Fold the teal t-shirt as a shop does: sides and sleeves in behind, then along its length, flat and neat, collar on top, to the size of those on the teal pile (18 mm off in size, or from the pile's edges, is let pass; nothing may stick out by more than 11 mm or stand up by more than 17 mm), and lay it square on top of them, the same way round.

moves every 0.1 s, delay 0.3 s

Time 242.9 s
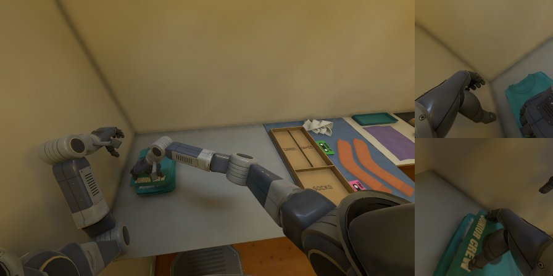C549 R428661327500600500400500492096t515485622i521608623m504609624r488609620l472607600e528608308 L404619343494598520513521403074t515498625i521408626m504408625r487408622l473408608e427632260

R502510499
R502508500
R502506500
R502504499
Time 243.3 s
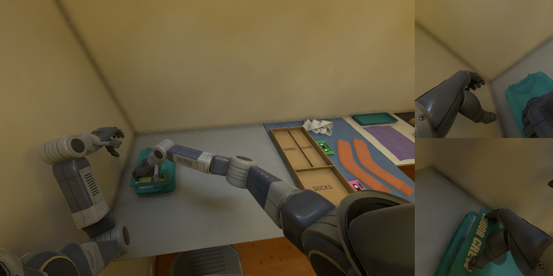C549 R428666327499600500400499492096t515485622i521608623m504609624r488609620l472607600e528609307 L404619343494598520513521403074t515498625i521408626m504408625r487408622l473408608e427632260

Rt499501500
hold
hold
Rm501500500 L501499499
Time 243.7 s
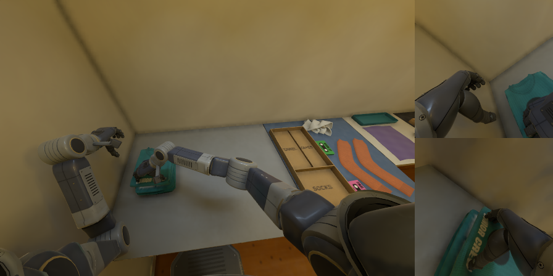C549 R428668327498600500400498492096t515485621i521609623m504609624r488609620l472607600e527610307 L404619344494598520513521403074t515498625i521408626m504408625r487408622l473408608e427632260

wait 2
Rm500499501
R503501498500499500500
R503501497
R503502497
R504502497500499499500
R504502496500498499500i501499501
R504502495
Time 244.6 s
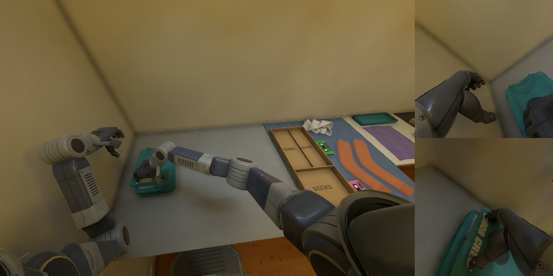C549 R428667327498600500400498492096t515485621i521609622m504609624r488609620l472607600e528610306 L404619343494598520513521403074t515498625i521408626m504408625r487408622l473408608e427632260

R505502495500498500500t500499500
R505502495500497500500t501499500
R505502495m501499500
R505502495499498499500t502498500
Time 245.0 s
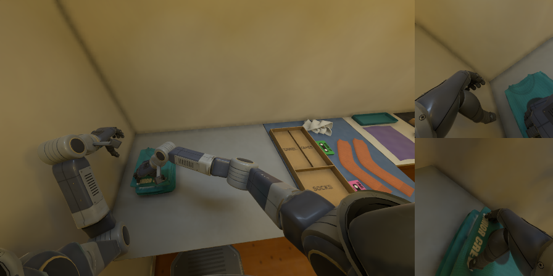C549 R429667326498600500401498490096t514486622i521608623m504609624r488609620l472607600e529611306 L404619343494598520513521403074t515498625i521408626m504408625r487408622l473408608e427632260

R505502494
R505501494500498500500i500500499
R506501494500498500500t503498499
R506502495
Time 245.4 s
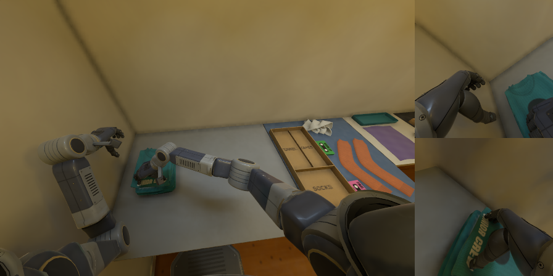C549 R430667325498600500401498487096t514486622i521608623m504609624r488609620l472607600e530611306 L404619343494598520513521403074t515498625i521408626m504408625r487408622l473408608e427632260

R505502495500499499500
R504502495500498499500
R504501495t503499500m500499500
hold
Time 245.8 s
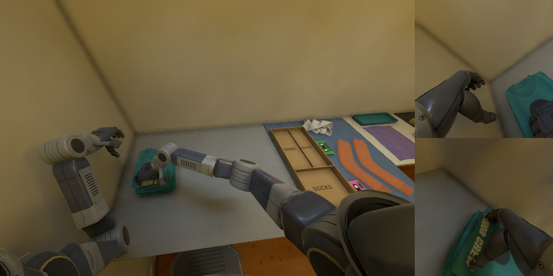C549 R431667323498600500401498485096t514485622i521608622m504609624r488609620l472607600e531612306 L404619343494598520513521403074t515498625i521408626m504408625r487408622l473408608e427632260

R503501498499500500500
hold
hold
hold
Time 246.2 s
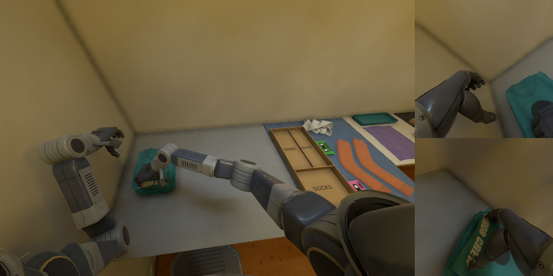C549 R432667322498600500401498483096t515485622i521608622m504609624r488609620l472607600e532612306 L404619343494598520513521403074t515498625i521408626m504408625r487408622l473408608e427632260

R501501499m501499500
R500501500500501500500
R500501501500502500500
R500501501
R499501502500502500500
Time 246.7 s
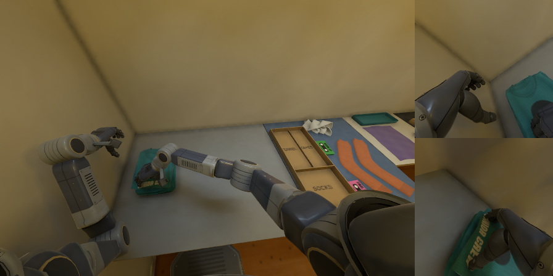C549 R432667322498600500401498484096t516485622i521608622m504609624r488609620l472607600e531612306 L404619343494598520513521403074t515498625i521408626m504408625r487408622l473408608e427632260

R498501503
R498501503500502500500t500501500
R499501503500502500500t499502500
R499500504500502500500t498503501i499500501m499500501
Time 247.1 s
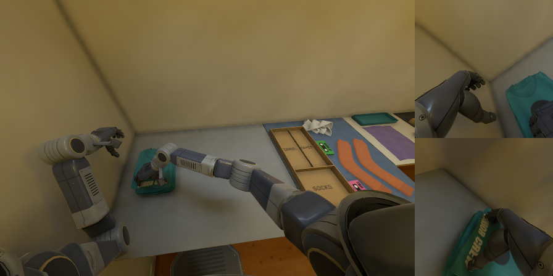C549 R431668324498600500401498486096t517483621i521608622m505608624r488609620l472607600e530612306 L404619343494598520513521403074t515498625i521408626m504408625r487408622l473408608e427632260

R498500504500502500500i500502500m499501500r500498501l500498502
R498501504500502500500t498507502i500499500m499499500r500495501l500497503
R498501504500502500500t498510503i500496501m499498501r500495501l501496503
R498500504501502500500t498507503i500499500
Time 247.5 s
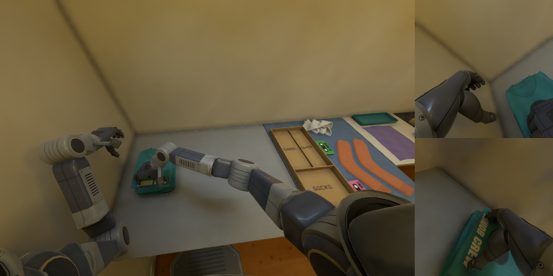C549 R430668325498600499401498488096t517484621i521609623m505608624r488609620l472607600e529611306 L404619344494598520513521403074t515498625i521408626m504408625r487408622l473408608e427632260

R498501504501502500500t499504502r499498501
R499501503500502500500t499503501i500502499m499499501r499497500l500498501
R500501503r500497500l500498501
Rt498504501i500501499m499499500r500496500l500498501
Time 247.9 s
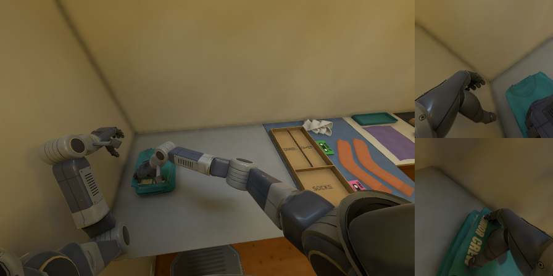C549 R428667327498600500400498491096t516488623i521604625m505606625r488605621l472603603e527610306 L404619344494598520513521403074t515498625i521408626m504408625r487408622l473408608e427632260

Rm499498500r500497500l500499500
Rr500497500
Rt498504501i500502499
Rl499502499
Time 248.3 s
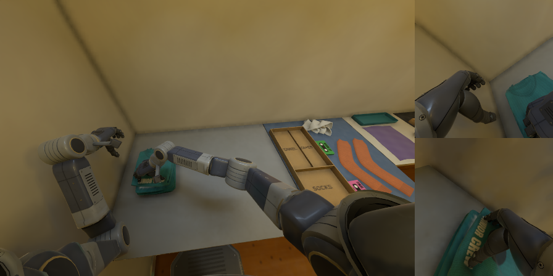C549 R428667327498600499400498492096t517488623i521602625m505604625r488601621l473598605e527610306 L404619344494598520513521403074t515498625i521408626m504408625r487408622l473408608e427632260

hold
hold
Rm499499500r500499500
Ri500502499m499498500r500498500
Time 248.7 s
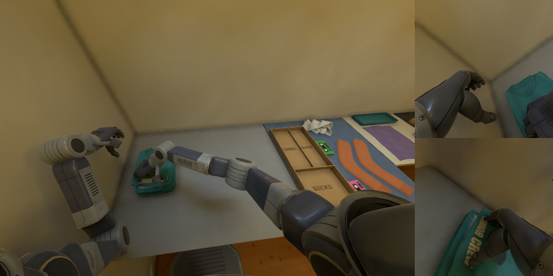C549 R428667327498600500400498492096t516489623i521601626m505603625r488599621l473595607e527610306 L404619344494598520513521403074t515498625i521408626m504408625r487408622l473408608e427632260

hold
R502499500t499504501l499502499
R502495500
R502492500
R501489499
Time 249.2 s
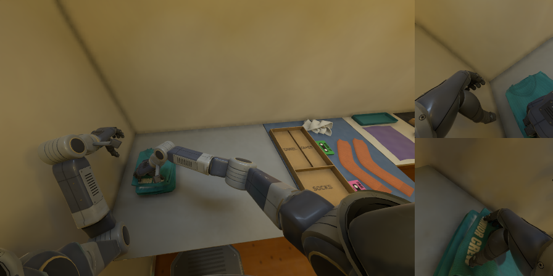C549 R428667327498600500400498492096t516490623i521600626m505602625r488598621l473595607e527610306 L404619344494598520513521403074t515498625i521408626m504408625r487408622l473408608e427632260

R501488499i500503499
R502488498 L501499498
R502488498t500492498i500509497m500508499r500510499l500511495
R502489498t500492497l500511494e502494506 L502499498
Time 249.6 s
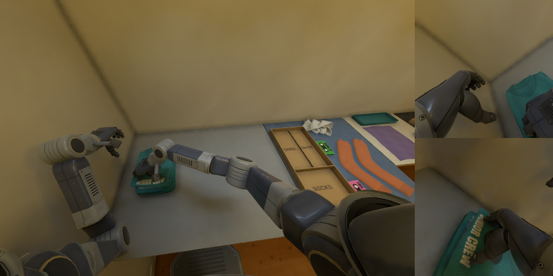C549 R428663327498600500400498492092t515493624i521599626m504602625r488597621l473594607e528609307 L404619343494598520513521403074t515498625i521408626m504408625r487408622l473408608e427632259

R502492499i501509497m500506499r500508499e501495505 L502499498
R501496499t500497499i501506497r500504500
Rt500499500r500503500l499503498
R501499499
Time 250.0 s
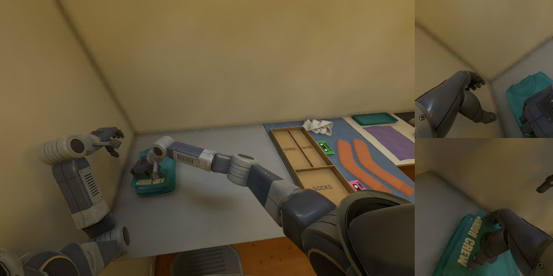C549 R428659327498600500400498492096t515485622i521606624m504609624r488607620l473602604e529607309 L404619343494598520513521403074t515498625i521408626m504408625r487408622l473408608e427632259

Ri500504498
Rt500501500
Rt500501500
hold
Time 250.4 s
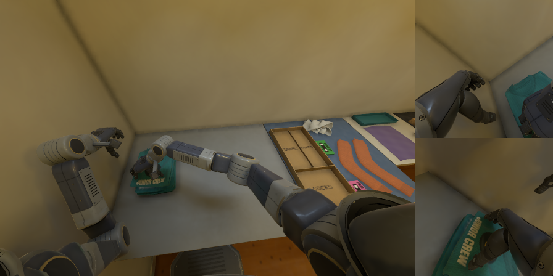C549 R428659327498600500400498492096t515484622i521607624m504609624r487610620l473601604e529607309 L404619343494598520513521403074t515498625i521408626m504408625r487408622l473408608e427632259

hold
R502496499500503500500t500505502i500494502m500494501r500494501l499495503 L501499498t500498499i500504500m500505500r500505500l500506501
R503493499499506501500t500512503i500487502m500487501r500487501l499489505 Lt500491499i500511500m500512500r500512500l500512501
R504492499497510502500i500487501r500489501l500489505 L501499497t500490500i500511500m500512500r500512500
R505492499497513502500t500509501i500491499m500488500r500488500l500488502 L502499497t500498500i500501500m500502500r500505500l500501499
R507492499497514503500t500512500i500492499m500488500r500488500l500489500 L502500497t500494500i500502500m500501500r500504500l499501499
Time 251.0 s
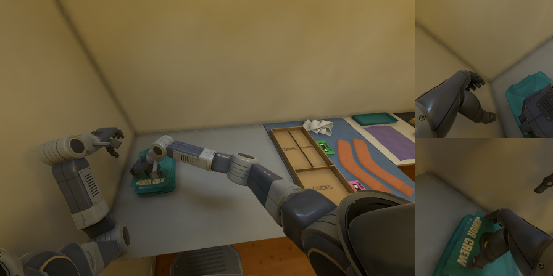C549 R429658327498600499400498495096t515488623i521602625m504606625r488606621l473598606e530608309 L404619343494598520513521403070t515496624i521411626m504411625r487411622l473413610e427632259

R508492499496515503500t500511500i500489500m500488500r500488500l500497500 L502501496t500498500i500504500m500504500l500501500
R509493499496515502500t500510500i500488500m500488500r500488500l500497500 L502501493501500500500t500496500i500505500m500505500
R510493499497515502500t500510500i500495500m500494500r500495500l500498500 L502502491i500501500m500501500
R510494499497516503500t500509500i500496500m500495500r500495500 L502504490501500501500t500491499i500504499m500501499
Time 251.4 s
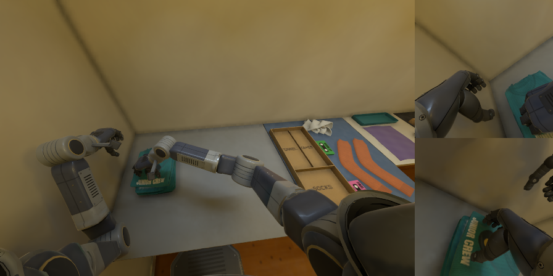C549 R430654327494600495401494515070t515503625i521588625m504589625r488589621l473581609e535611308 L404620342494598520513521403055t515488624i521418626m504418625r487420622l472419609e428632258

R511494500496516503500t500499500m500499500r500496500 L503506488501500501500t500498500i500502500m500501500
R511495499496515502500t500504500i500494500m500496500 L503507487501500500500t500496500i500503500m500502500
R511496499496515502500t500501500i500499500m500499500e508508493 L503507487501500500500t500502500i500499500m500500501
R510498499496516502500t500509499i500497500m500498500e508508492 L503508487501500500500
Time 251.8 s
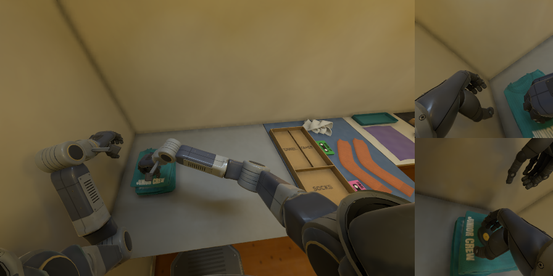C549 R434652327488599492408492539050t515515625i521578625m504580625r488580621l473579609e541616304 L405621338493597521513522403044t515482624i521423625m504422625r487422622l473420609e431634254

R510498499497516503500t500501500i500502500 L503509487501500500500t500502500i500499500
R509499498498514504500 L503509488
R509500497499513506500 L504509489
R509500497500513507500t500499500 L504510490
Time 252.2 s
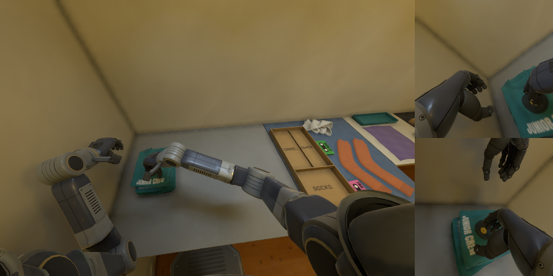C549 R438650327482598489420492560043t515518624i521575626m504578625r488578621l473579609e544620300 L406625333494597523513524404045t515483624i521423625m504422626r487422622l473420609e436636247

R508500497501513507500 L504512491501500500500
R508500497501513507500 L504513491
R508500497500513507500 L504513490
R507500497500512507500 L504514491
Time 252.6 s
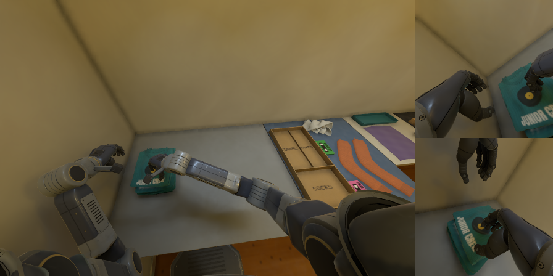C549 R441650326471595493436486575046t515517625i521577626m504577625r488578621l473579609e547627290 L407630329494597524513524404046t515484624i521423625m504422626r487422622l473420609e442637241

R507500497500512506500 L504514492
R507500497500511506500 L504515492
R506500496501511506500 L505515492
R506500496501511505500 L505515492
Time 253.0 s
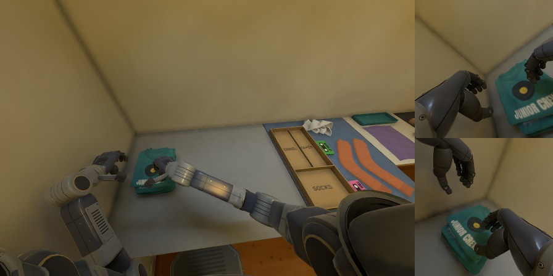C549 R444650326460592500453480586046t515517625i521577626m504577625r488578621l473579609e549632280 L408636325493597524513525404046t515484624i521423625m504422626r487422622l473420609e448637235

R506500496500510505500 L505515493501500500500
R506500497500509505500 L504515493
R505500497500509505500 L504514493
R504500497500508505500 L504513494
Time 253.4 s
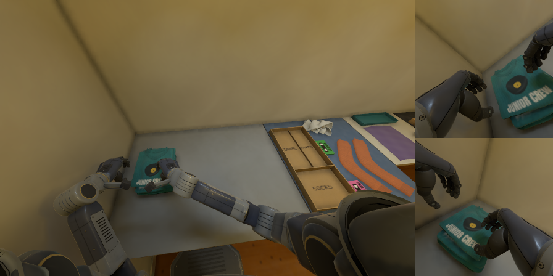C549 R446650325453588508470476593046t515516625i521577626m504577625r488578621l473580609e550635272 L410643322493597524513525404046t515484624i521423625m504422626r487422622l473420609e454636228

R504500497501507504500 L504512495
L502507497
R501500498500502501500
R501499499
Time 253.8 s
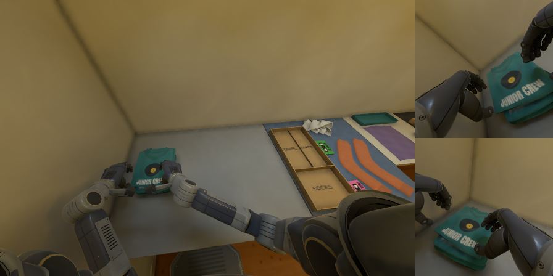C549 R448650325448584514484475595046t515516625i521577626m504577625r488578621l473580609e551636266 L411649320494597525513526404046t515484624i521423625m504422626r487422622l473420609e459635224

L501499499
hold
hold
Le496500497
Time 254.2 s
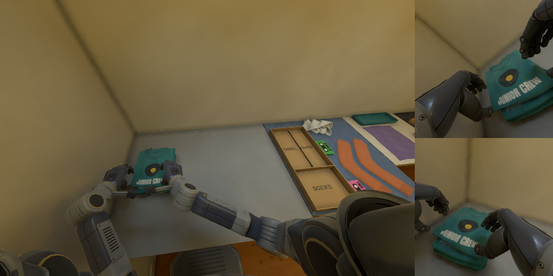C549 R448650324447584516488474596046t515516625i521577626m504577625r488578621l473580609e551636266 L412651320494597525513526404046t515484624i521423625m504422626r487422622l473420609e459635224

hold
Le494500496
hold
R501502498502500500500 L501501498502501501500e497499492
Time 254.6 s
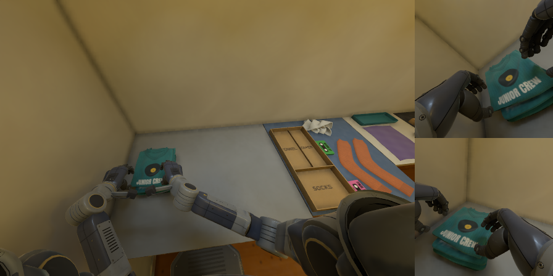C549 R448650324447584516488474596046t515516625i521577626m504577625r488578621l473580609e551636266 L412651320494597525513526404046t515484624i521423625m504422626r487422622l473420609e458635223

R501504495504500500500 L502503495504500501500
R501506492505500501500 L504505494506500501500
R501506491506500501500 L503505493507500501500
R501507492507500501500 L504506493507500501500
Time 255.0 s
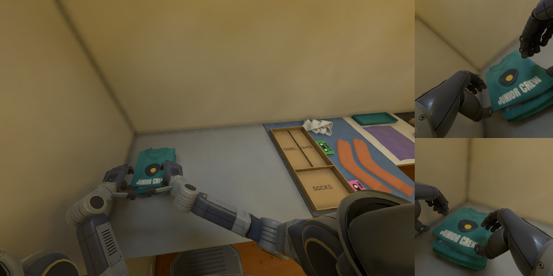C549 R449651324447583518488472595046t515516625i521577626m504577625r488578621l473580609e551636264 L412651319493596528512528405046t515484624i521423625m504422626r487422622l473420609e458634219

R501507492508500501500 L504507493508500501500
R501508492509500501500 L504508493508500501500
R501508492509500501500 L503507494509500501500
R501508493509500502500 L503507495509500501500
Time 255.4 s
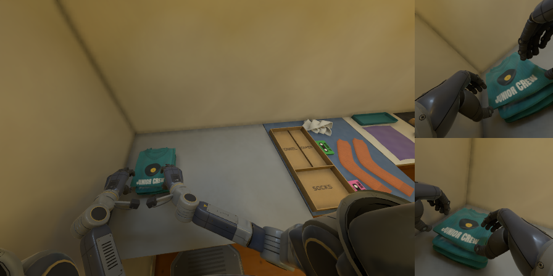C549 R449654321446580527488462592046t515516625i521577626m504577625r488577621l473580609e553637257 L413654317492592538512539409046t515484624i521423625m504422626r487422622l473420609e462630211

R501509495509500502500 L502508495509500501500
R500508497508500501500 L501508496509500501500
R500508497508500501500 L500508498508500501500
R501508498507500501500 L500508499507500501500
